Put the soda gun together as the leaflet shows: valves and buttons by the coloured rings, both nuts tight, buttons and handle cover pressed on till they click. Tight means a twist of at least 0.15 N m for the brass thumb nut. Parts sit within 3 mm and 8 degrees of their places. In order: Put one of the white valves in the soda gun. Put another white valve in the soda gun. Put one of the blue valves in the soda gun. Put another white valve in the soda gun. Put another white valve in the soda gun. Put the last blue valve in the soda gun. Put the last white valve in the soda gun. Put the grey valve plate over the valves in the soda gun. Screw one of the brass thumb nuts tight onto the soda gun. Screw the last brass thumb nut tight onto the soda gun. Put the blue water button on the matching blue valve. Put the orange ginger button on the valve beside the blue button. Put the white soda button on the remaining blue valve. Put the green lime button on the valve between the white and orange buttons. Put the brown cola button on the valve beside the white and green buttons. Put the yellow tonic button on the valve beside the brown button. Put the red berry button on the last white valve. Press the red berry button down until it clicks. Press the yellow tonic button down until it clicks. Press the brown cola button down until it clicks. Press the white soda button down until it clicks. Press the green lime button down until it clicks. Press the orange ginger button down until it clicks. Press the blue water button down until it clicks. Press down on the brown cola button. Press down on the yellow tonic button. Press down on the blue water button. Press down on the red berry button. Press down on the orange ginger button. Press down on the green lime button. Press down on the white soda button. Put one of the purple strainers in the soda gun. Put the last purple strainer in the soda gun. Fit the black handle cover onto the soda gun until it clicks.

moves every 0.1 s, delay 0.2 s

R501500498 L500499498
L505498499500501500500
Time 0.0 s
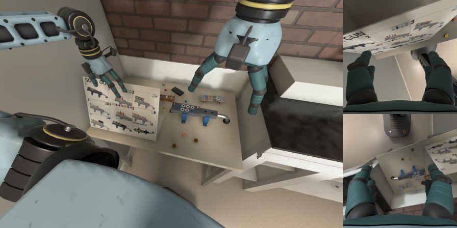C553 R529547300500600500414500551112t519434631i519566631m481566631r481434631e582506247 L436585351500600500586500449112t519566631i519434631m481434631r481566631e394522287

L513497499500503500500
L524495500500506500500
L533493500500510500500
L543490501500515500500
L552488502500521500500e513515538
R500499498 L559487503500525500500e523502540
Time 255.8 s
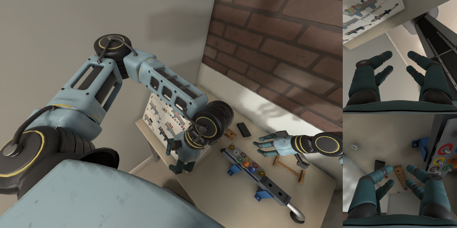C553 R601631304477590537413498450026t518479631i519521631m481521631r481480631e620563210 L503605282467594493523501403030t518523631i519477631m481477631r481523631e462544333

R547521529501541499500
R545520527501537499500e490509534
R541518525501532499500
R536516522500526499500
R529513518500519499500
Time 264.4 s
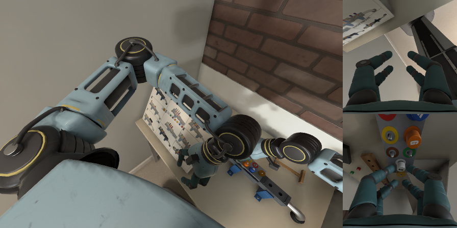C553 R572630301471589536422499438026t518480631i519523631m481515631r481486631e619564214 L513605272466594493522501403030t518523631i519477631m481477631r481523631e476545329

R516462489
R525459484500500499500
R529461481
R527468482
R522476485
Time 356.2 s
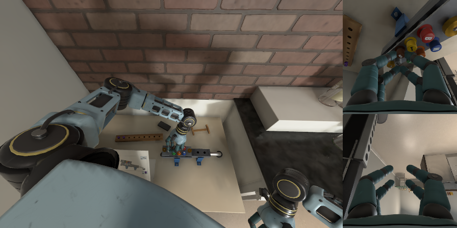C553 R575639227486576437597500478026t518479631i519521631m481520631r481479631e618571200 L501661313467590472565500424012t518515631i519487631m481495630r481507630e451576330

Lt500492497i500513495m500511494r500488495
Lt500490496i500515493m500514493r500486493
Lt500488495i500516492m500516491r500484492
Lt500487495i500518491m500518490r500483491
Lt500486494i500520490m500519489r500481489
Lt500489496i500515493m500515492r500485492
Lt500496499i500505498m500505498r500495498
L500497499t500501500i500499500m500499500r500501500
Lt500503500i500497500m500497500r500503500
Lt500505500i500495500m500495500r500505500
Lt500508500i500492500m500487500r500512500
Lt500503500i500494500
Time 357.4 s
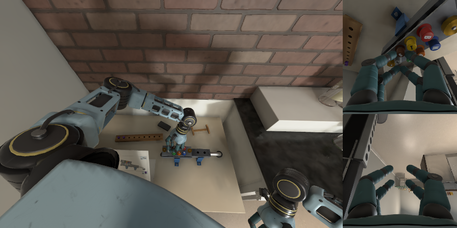C553 R575639227486576437597500478026t518479631i519521631m481520631r481479631e618571200 L501660313467590472565500424016t519518631i519486631m481493631r481508630e451576330

Lt500499500m500490500r500509501
Lt500498500i500499500
hold
hold
hold
L499498500
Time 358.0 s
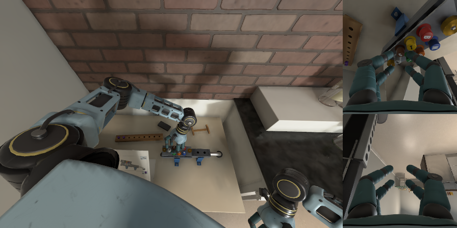C553 R575639227486576437597500478026t518479631i519521631m481520631r481479631e618571200 L501660313467590472565500424025t519521631i519479631m481480631r481520631e451576330

L499493500
L500487499
L507485499501500499500
L515486498
L520492499
L520497498
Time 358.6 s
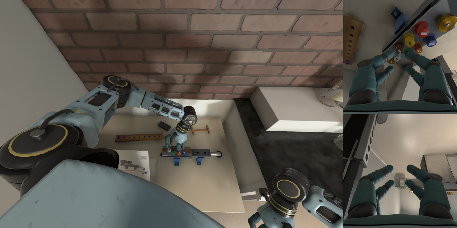C553 R575639227486576437597500478026t518479631i519521631m481520631r481479631e618571200 L502657313467590473565500424025t519521631i519479631m481479631r481520631e450575331

L514500499
hold
hold
hold
hold
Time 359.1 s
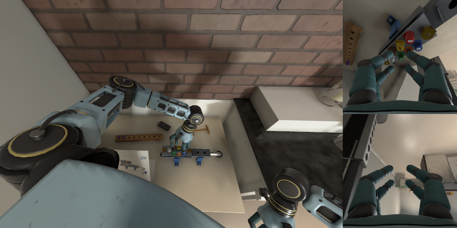C553 R574639227486576437597500478026t518479631i519521631m481520631r481479631e618571200 L508656313468591473565500424025t519521631i519479631m481479631r481520631e455575330

hold
L499506499
L499512500
L498516499
L498514500
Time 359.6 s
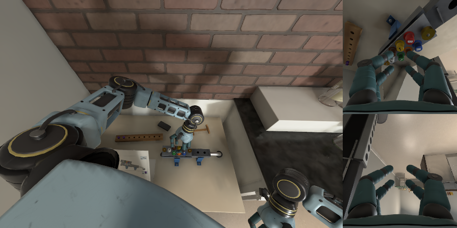C553 R575639227486576437597500478026t518479631i519521631m481520631r481479631e618571200 L508656313468591473565500424025t519521631i519479631m481479631r481520631e456575330

L498509499
hold
hold
hold
hold
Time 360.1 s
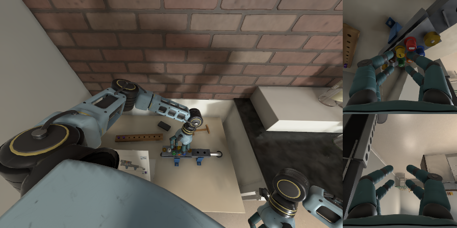C553 R575639227486576437597500478026t518479631i519521631m481520631r481479631e618571200 L508661313468591473565500424025t519521631i519479631m481479631r481520631e457577329

Lt500495500i500505500m500504500r500495500
L499500500
Lt500495500r500495500
Lt500495500i500505500m500504500r500495500
L499500499t499500500i500504500m500504500r500495500
Lt500501500i500505500m500504500r500495500
Li500499500m500504501r500495500
